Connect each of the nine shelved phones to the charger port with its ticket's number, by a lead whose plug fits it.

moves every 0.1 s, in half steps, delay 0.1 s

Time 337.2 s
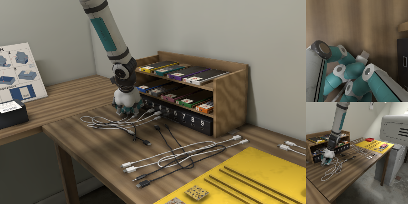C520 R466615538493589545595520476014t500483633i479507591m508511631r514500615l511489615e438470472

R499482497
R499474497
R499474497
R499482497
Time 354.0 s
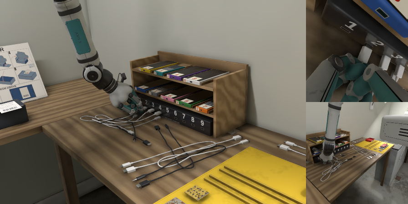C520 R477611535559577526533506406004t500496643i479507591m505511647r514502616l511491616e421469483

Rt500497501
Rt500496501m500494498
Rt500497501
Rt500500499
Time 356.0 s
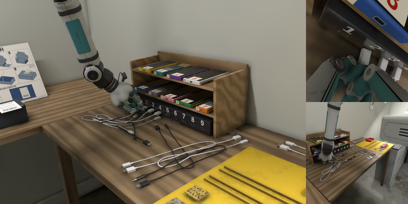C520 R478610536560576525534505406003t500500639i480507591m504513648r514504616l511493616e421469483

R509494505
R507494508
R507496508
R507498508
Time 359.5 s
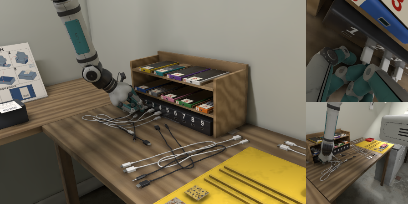C520 R477610537560575526533505406015t500484644i480507591m508514647r514504616l511493616e420469484

Rt500496501m502502500
R497496496499500502500t500487501m508511502r497485486l506513483
R493486492500498509500t500487500m507511501
R489474487501494519500t500491499m507510501
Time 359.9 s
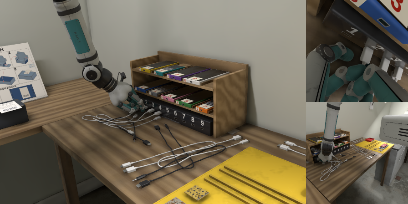C520 R476609536558577526534506406029t500472645i479507590m513522647r514504615l511493616e421467483

R490468485501492523500t500499498m502502500r497485486
R490472485500492521500t500503497m501498500
R491482491499496513500t500503496m500496499
Rt500503496
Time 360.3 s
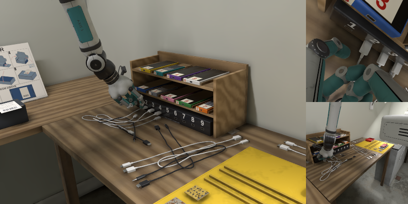C520 R474604534545585528537511408031t500472642i479507590m516523647r514504615l511493616e423459479

Rt500503497
Rt500502498
R497496496
R487492486
R475486475
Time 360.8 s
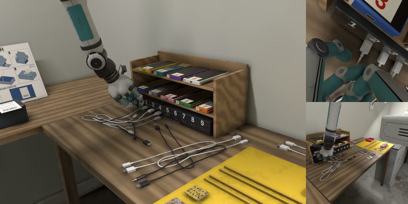C520 R473604534545585528537511408029t500474638i479507590m516522647r514504615l511493616e423458478

R463482459501500503500
R456482443501500507500
R457486433500500512500
R463490431502500513500
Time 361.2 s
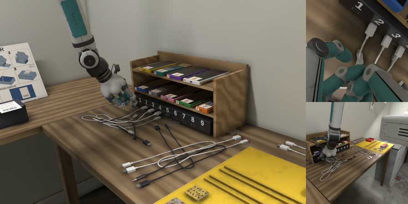C520 R466601526543586528537512408028t500474638i479507590m516522647r514504615l511493616e421452477

R470494442500500512500
R478494458500500509500t500500501
R488496477
Rt500499501
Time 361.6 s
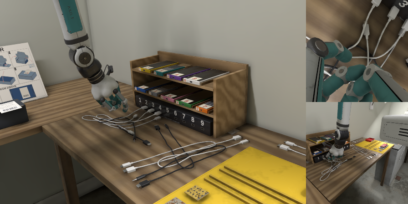C520 R459599513535589529536516408029t500474639i479507590m516522647r514504615l511493616e422445472

hold
Rt500499501
Rt500491502
Rt500486502
Rt500487502
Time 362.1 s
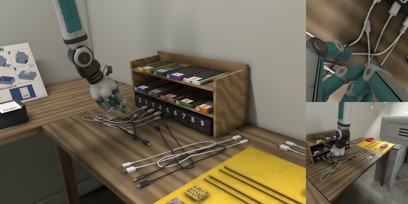C520 R459600513535589529536516408030t500472640i479507590m516522647r514504615l511493616e422445472

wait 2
Rt500498501
hold
Rt500498501
Rt500498501
hold
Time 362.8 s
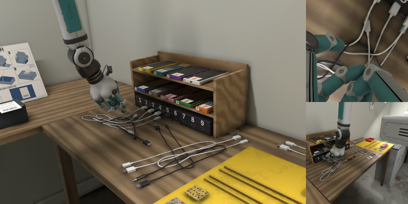C520 R459600513535589529536516408042t500455645i479507590m516522647r514504615l511493616e422446472

Rt500498502
Rt500497502
hold
Rt500509501m494491500
Rt500517504
Rt500517503m494491500
Rt500520500
Rt500516498
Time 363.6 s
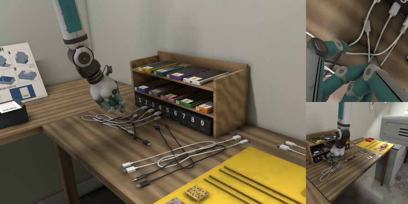C520 R459600513535589529536516408027t500468649i479507590m511514647r514504615l511493616e422446472

Rt500511498
Rm499499500
Rt500502499
hold
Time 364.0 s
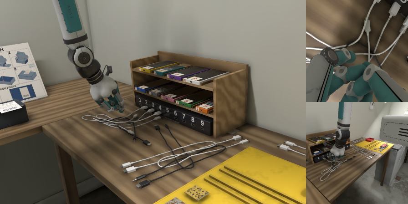C520 R459600513535589529536516408013t500485646i479507590m508511647r514504615l511493616e422446472

Rt500501499
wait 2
R505500498500494500500
R510502499498486499500
R516504500498478499500
R521504503498472499500
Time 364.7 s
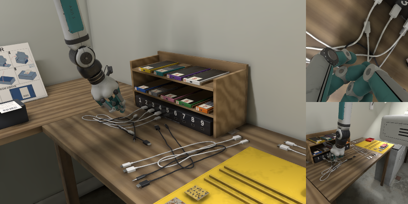C520 R460600514533589530542515411013t500485646i479507590m508511647r514504615l511493616e425446471

R523504504498468499500
R521506503498468499500
R521506503497468496500
R521506503497468496500
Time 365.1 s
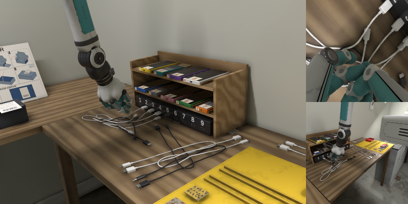C520 R465602515526590536562513423013t500485646i479507590m508511647r514504615l511493616e430449468

R521506503499468497500
R521504503498468499500
R518504501498474499500
R512502500499482497500
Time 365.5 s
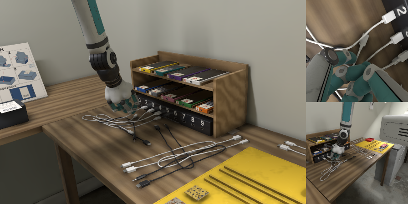C520 R469603516520590539578510438013t500485646i479507590m508511647r514504615l511493616e434451466

hold
R501498498500496500500
hold
R499498497
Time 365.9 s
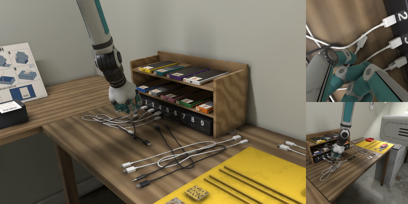C520 R471604516517590540583509445013t500485646i479507590m508511647r514504615l511493616e436452465

R498498499t500501499r499495497l502504496
R498504503
R501512507t500501499
R503518511502498501500t500501499l502504496
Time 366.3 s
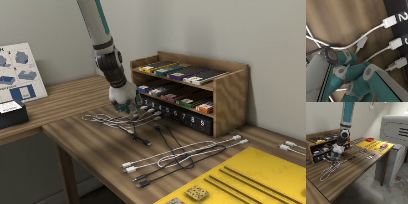C520 R471605517517590540583509445012t500486645i479507591m508511647r514504616l511493616e436453466

R504522514t500502499
R504520509
R499516502t500501499
R500508500501500498500
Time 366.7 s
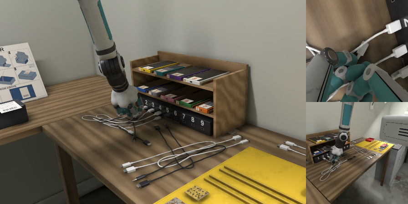C520 R472610520516590541583510446011t500487644i479507591m508511647r514504616l511492616e437458468

R499504497t500501499
R499502497
hold
hold
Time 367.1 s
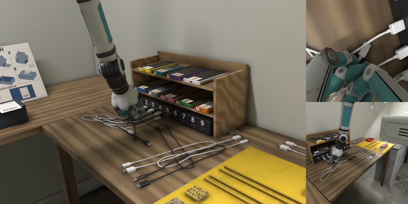C520 R472611520517590541583509446010t500488643i479507591m508511647r514504616l511492616e438459468

Rm500501500
Rt500502501m498498499
Rm498498500
Rt500502501
Rt500503501m499498500
Rt500504500m498497499
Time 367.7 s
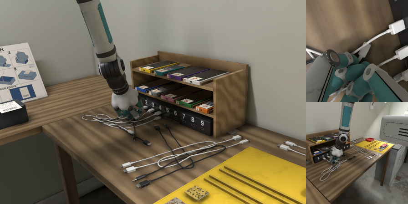C520 R472611520517590541583509446008t500491644i479507591m507510647r514504616l511492616e438459468

Rt500505499
Rt500505497m498497498
Rm497496498
Rt500504498
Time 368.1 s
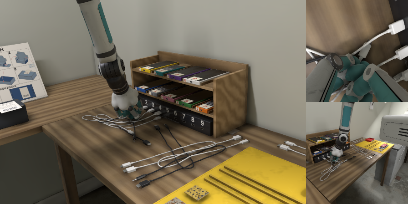C520 R472611520517590541583509446004t500494644i479507591m506508646r514504616l511493616e438459468

Rt500504498
Rm497496497
hold
hold
hold
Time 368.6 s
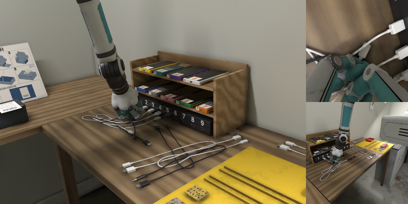C520 R472611520517590541583509446003t500495644i479507591m505507646r514504616l511493616e438459468

hold
R498494495
R496490491
R495488484m497496498
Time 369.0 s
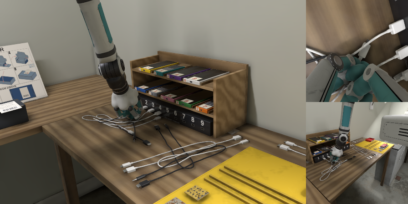C520 R472611520517590541583509446003t500495644i479507591m505507646r514504616l511493616e437459468

R495488476
R493488471
R492490468
R492492473
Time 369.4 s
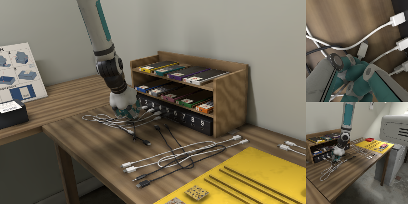C520 R471609515517590541583509446003t500495644i479507591m505507646r514504616l511493616e438455465

R495494481
R497496489
hold
hold
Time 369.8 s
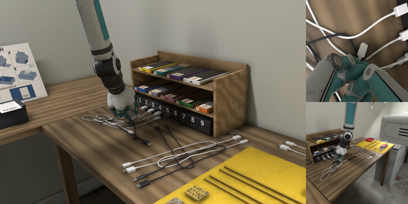C520 R470608511517589541583510446003t500495644i479507591m505507646r514504616l511493616e438454464

R485496503501504503500
R467494509502510505500
R448492515502516508500
R435490519504520509500
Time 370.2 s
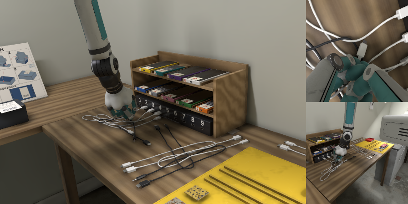C520 R465607513516590541580512441003t500495644i479507591m505507646r514504616l511493616e435453467

R434492520504524509500
R437494522503528506500
R439498523503530504500m497495497
R443500523501532503500
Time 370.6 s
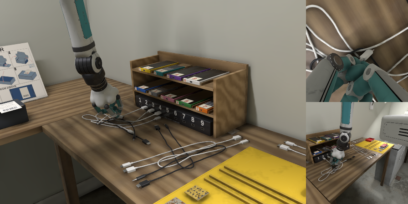C520 R451606518519590540566518427003t500495644i479507591m505507647r514504616l511493616e424451474

R449502522500534500500
R456502526500534500500
R478504531500532500500
R503506536500528500500m497496497l502504496
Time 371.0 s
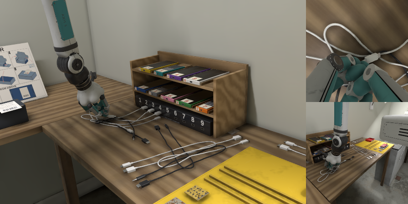C520 R441607523527590535548518414003t500495644i479507591m505507646r514504616l511493616e415451480

R525506541500524500500
R536508543500520500500
R532510536500516500500
R527510526500512500500
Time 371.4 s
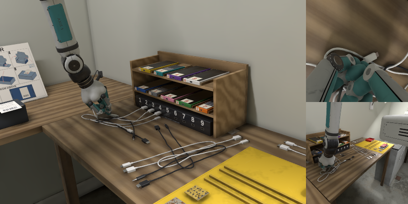C520 R445609533533590529532518407003t500495644i479507591m505507646r514504616l511493616e412456483

R517506514
R509504505
Rm498497498
R502500497m497497498
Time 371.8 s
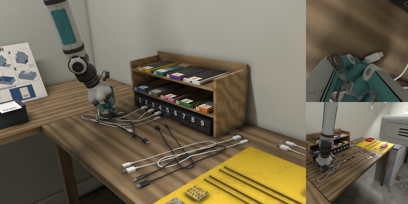C520 R450611537534590527527518405002t500495644i479507591m505506646r514504616l511492616e413460484

hold
Rm497497498
R499500497
hold
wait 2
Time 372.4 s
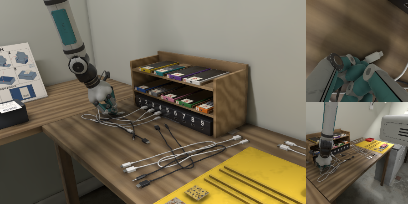C520 R450611537535590527527518405002t500495644i479507591m505506646r514504616l511493616e413460484

hold
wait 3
Rt500496501m501502500
hold
Rt500496501
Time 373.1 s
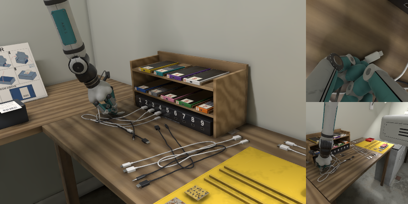C520 R450611537535590527527518405003t500494644i479507591m505506646r514504616l511492616e413460484

Rt500496501m500503500
Rt500496501m499504500
Rt500496501
Rt500496501m499504500
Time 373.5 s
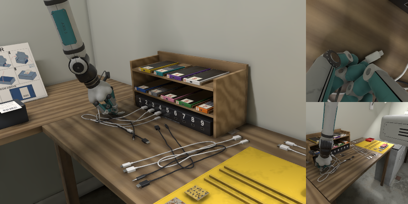C520 R450611537534590527527518405008t500488645i479507591m505509645r514504616l511492616e413460484

Rt500496500m500503500
Rt500496500m502502500
Rt500496500m504500500
Rm505500501
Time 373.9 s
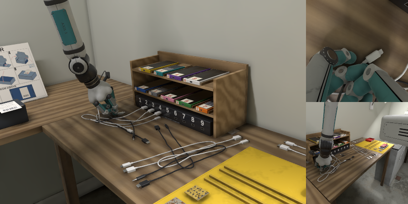C520 R450611537534590527527518405013t500483646i479507591m505511644r514504616l511492616e413460484

Rt500499500m505502502
Rt500500499m503504502
hold
Rt500501499
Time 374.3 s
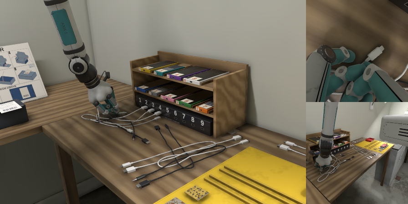C520 R450611537534590527527518405016t500481646i479507591m510512645r514504616l511492616e413460484

Rm500502501r498490492l504509490
R497484494t500499501m500503501r497485485l506513483
R493464492t500499501m500504502
R484450484m500501501
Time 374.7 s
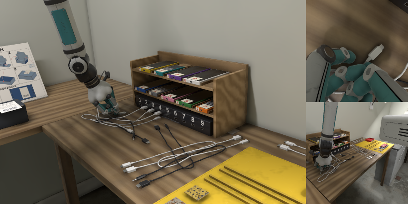C520 R450610537534590527527518405017t500482645i479507591m510514646r514504616l511493616e413459484

R471446475
R475460479m500498499l506513483
R488484489m500499499
R498498495
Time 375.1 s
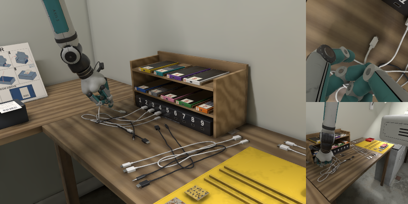C520 R445600533535590527527518405019t500481646i479507590m511516647r514504615l510493615e410449481

hold
hold
hold
hold
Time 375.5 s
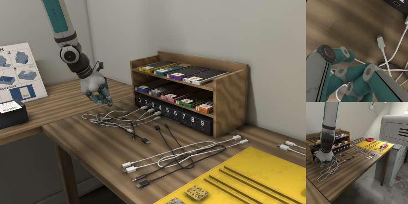C520 R445600533534590527527518405018t500481646i479507590m510515647r514504615l510493615e410449481

hold
hold
hold
hold
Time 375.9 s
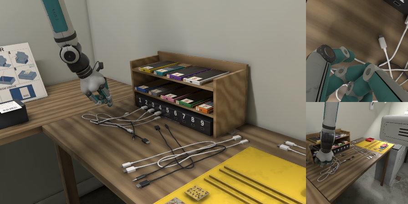C520 R445600533534590527527518405018t500481646i479507590m510515647r514504615l510493615e410449481

hold
R499496497
Re497502496
Re495504493
Re494506490
Re493506487
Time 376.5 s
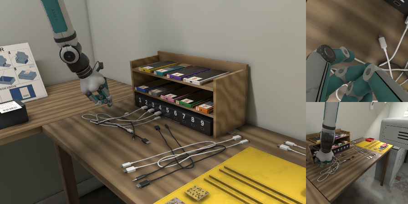C520 R445600533534590527527518405018t500481646i479507590m510515647r514504615l510493615e409449479

Re493508484
R499496497e493508484
Re493508484
Re493510484
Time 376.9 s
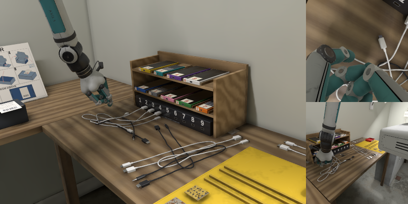C520 R445599533534590527527518405018t500481646i479507590m510515647r514504615l510493615e408450476

Re492512482
Re492512482
Re492512482
Re492514482
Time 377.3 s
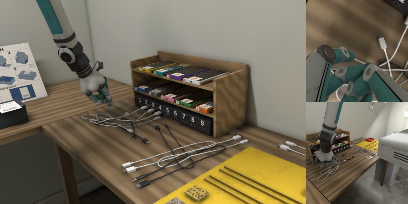C520 R445599533534590527527518405018t500481646i479507590m510515647r514504615l510493615e406453471

R499500497e492516482
Re492514482
Re494512485
Re496508491
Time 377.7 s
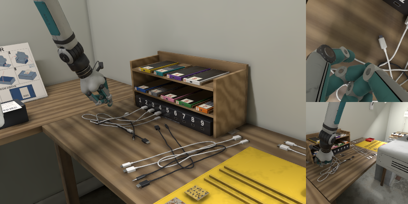C520 R445600533534590527527518405018t500481646i479507590m510515647r514504615l510493615e404455468

R499500497
hold
hold
hold
R482492483495500504500
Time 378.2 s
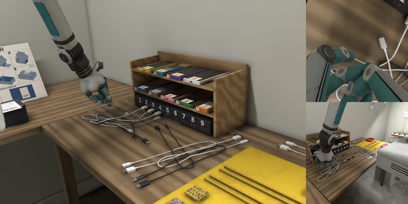C520 R445600533534590527527518405018t500481646i479507590m510515647r514504615l510493615e404456467

R466486470490500510500
R459480463489500512500
R455482461488500514500
R459484466488500514500
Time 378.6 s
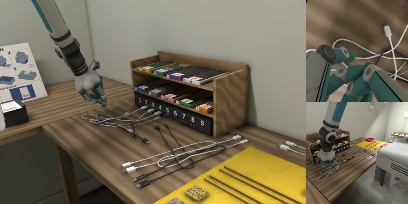C520 R439597528529593521526514404018t500481646i479507590m510515647r514504615l510493615e402452463

R475492479
hold
R499498497499500502500
hold
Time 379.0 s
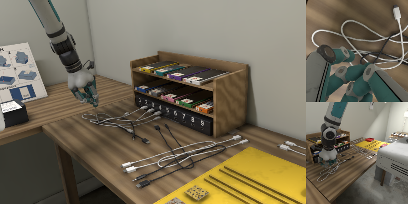C520 R433596523524596516525510404018t500481646i479507590m510515647r514504615l510493615e400450461

hold
R507498492500508500500t500508493i519493538m494491487r485501515l485504518
R514498483500516500500t500508488i575475563m497495489r483505516l425483536
R525498472500524500500t500503488i625459540m501500491r482508514l386469516
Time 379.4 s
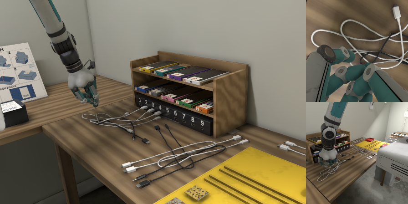C520 R434596522523596515521510403008t500485642i483506606m507510640r508505624l504493626e401450460

R530498466500532500500t500497492i616464516m503502492r486508505l391470498
R534498464501534498500t500493496i575477484m504504494r488511504l435484478
R534498464501534498500t500489499i527492484m505507497r490511502
R534498464500536500500t500489499i511497492m507509499r491510501l490499492
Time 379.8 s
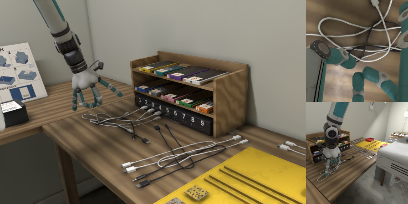C520 R440596516526596510501510401017t500483634i598468641m510514633r493513632l396465637e403449459

R534498464500536500500t500490501m506508500r492508501l496499496
R534498464500534500500t500494501i504499497
R534498464500534500500t500497499i504499496
R534498464500534500500i504499496r499501500
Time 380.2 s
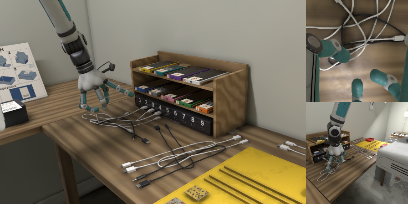C520 R449596508528596502472510405043t500470634i608465634m517524633r483524633l388464629e407449457

R534498464498534499500t500500499
R534498464498534499500i507498494
R534498464500534500500
R534498464500536500500i504499496
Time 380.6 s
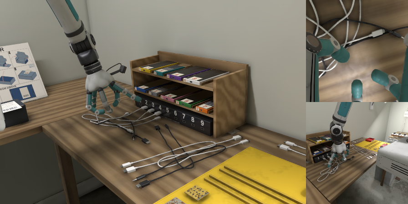C520 R457596500527596494447510415044t500470633i610465632m518524633r482524633l388464629e411450456

R534498464500536500500i503499497
R534498464500534500500
R534498464500534500500i502499498
R534498464500534500500i503499497
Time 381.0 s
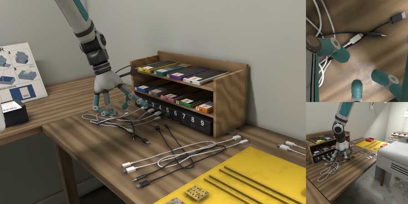C520 R464596493524596488429509430044t500470633i611464631m518524633r482524633l388464629e415451454

R534498464498534499500i502499498
R534498464498534499500
R536498465501534498500
R536498465501534498500
